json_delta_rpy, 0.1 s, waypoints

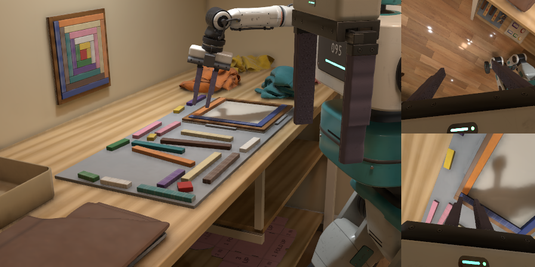R 341 -515 71, 21 -6 -98, -94 28 -21, 30. L 369 450 301, 0 0 -100, 0 -100 0, 128. Base. Camera 620 998 507, -17 -93 -33, -98 19 -2

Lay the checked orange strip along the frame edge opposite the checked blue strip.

{"right": {"position": {"x": 23.0, "y": 42.6, "z": 0.9}, "rotation": {"roll": 0.7, "pitch": 1.6, "yaw": 8.5}}, "left": {"position": {"x": -0.6, "y": 0.6, "z": -0.5}}, "base": {"forward": 0.5, "left": 0.1, "turn_left": 0.0}}
